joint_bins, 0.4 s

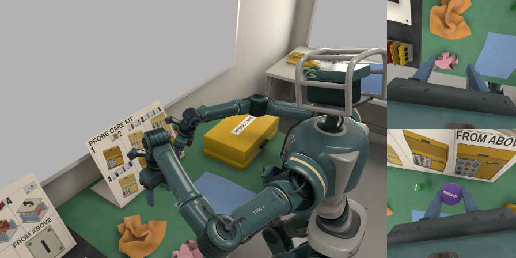R joints 90 -10 -87 53 -107 78 -138, 576 128 922, 34 11 -93, 37 -93 2, 42. L joints 128 80 -106 101 -79 110 -157, 380 441 1048, 1 1 -100, 0 -100 -1, 69. Torso joints 331. Base. Camera -109 932 1753, 49 -67 -56, -81 -59 0

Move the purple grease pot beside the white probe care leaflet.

113 125 118 122 120 113 129 93 128 128 128 128 128 128 128 161 128 128 128 128
